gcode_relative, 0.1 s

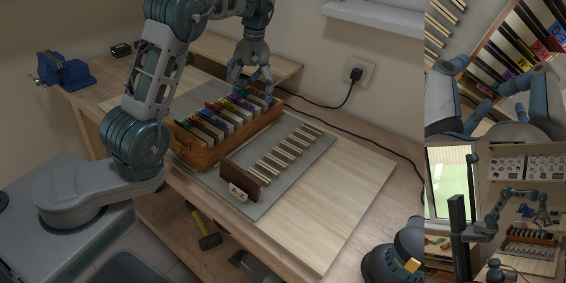R 623 -141 142, 0 0 -100, 23 97 0, 143, tips 0 -81 158, 21 0 124, 0 81 158, -21 0 124. Base. Camera -105 -494 604, 63 42 -65, 57 -82 2

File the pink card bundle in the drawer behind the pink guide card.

G91 G1 X-8.0 Y9.8 Z5.7 A0.0 B0.0 C-3.5 S142.4
